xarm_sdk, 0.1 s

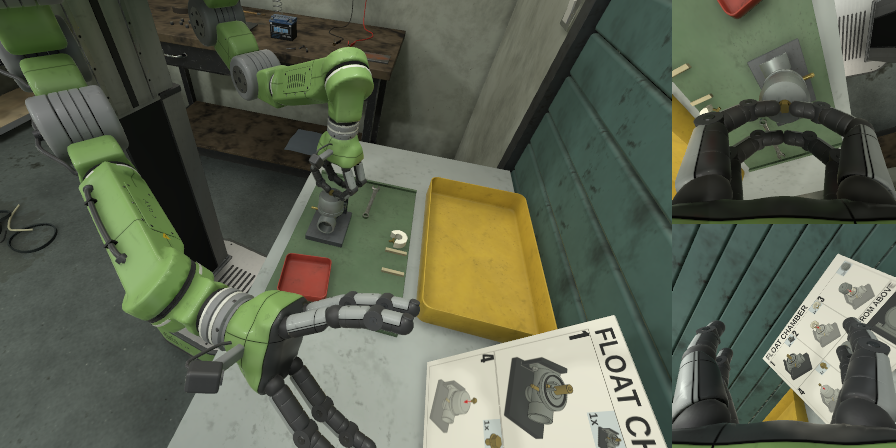R 671 -358 293, 99 -1 11, 9 -59 -80, 126, tips 18 -74 147, 18 74 147, -18 74 147, -18 -74 147. L 448 52 119, 0 0 -100, -98 22 0, 8, tips 18 12 130, 18 -12 131, -18 -6 130, -18 6 130. Base. Camera 657 -460 591, -26 64 -72, 90 43 7
right.set_servo_cartesian([670.8, -357.5, 292.7, -82.0, -36.0, -95.1])
right.set_gripper_position(850)
right.move_thumb(18.4, -74.0, 146.6)
right.move_index(18.4, 73.9, 146.6)
right.move_middle(-18.4, 73.9, 146.6)
right.move_ring(-18.4, -73.8, 146.7)
left.set_servo_cartesian([447.6, 51.9, 119.5, 180.0, -0.1, -102.7])
left.set_gripper_position(52)
left.move_thumb(18.3, 12.1, 130.3)
left.move_index(18.4, -11.6, 130.6)
left.move_middle(-18.4, -6.4, 129.6)
left.move_ring(-18.4, 6.3, 129.5)
base.move(0.0, 0.0, 0.0)

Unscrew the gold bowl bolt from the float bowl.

right.set_servo_cartesian([670.9, -357.6, 292.6, -82.0, -36.0, -95.1])
right.move_thumb(18.4, -73.8, 146.7)
right.move_index(18.4, 73.6, 146.7)
right.move_middle(-18.4, 73.6, 146.7)
right.move_ring(-18.4, -73.6, 146.7)
left.set_servo_cartesian([438.2, 52.0, 117.9, 180.0, 0.1, -73.2])
left.set_gripper_position(0)
left.move_thumb(18.4, 9.2, 129.2)
left.move_index(18.4, -5.2, 127.9)
left.move_middle(-18.4, -3.2, 127.8)
left.move_ring(-18.4, 3.2, 127.8)
base.move(-0.2, 0.1, 0.0)
